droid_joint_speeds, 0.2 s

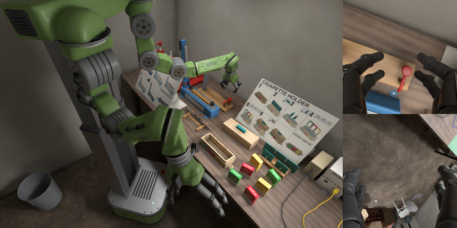R joints 30 -36 90 79 127 138 107, 439 -406 360, 37 -21 -90, 91 -12 40, 126, tips 18 -74 147, 18 74 147, -18 74 147, -18 -74 147. L joints 26 2 48 49 138 98 -78, 544 482 138, 17 32 -93, 92 -39 4, 55, tips 18 36 146, 18 -36 147, -18 -36 147, -18 36 147. Torso joints 824. Base. Camera 434 -630 898, -19 70 -69, 97 25 -1

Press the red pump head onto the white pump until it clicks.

[0.01, -0.01, 0.00, 0.01, 0.00, 0.00, -0.01, 0.00, 0.000, 0.000, 0.000, 0.000, 0.000, 0.000, 0.000, 0.000, 0.000, 0.000, 0.000, 0.000, -0.19, 0.35, -0.36, -0.33, 0.01, -0.22, 0.22, 0.56, 0.000, 0.000, 0.000, 0.000, 0.000, 0.000, 0.000, 0.000, 0.000, 0.000, 0.000, 0.000, 0.000, 0.000, 0.000, 0.00]
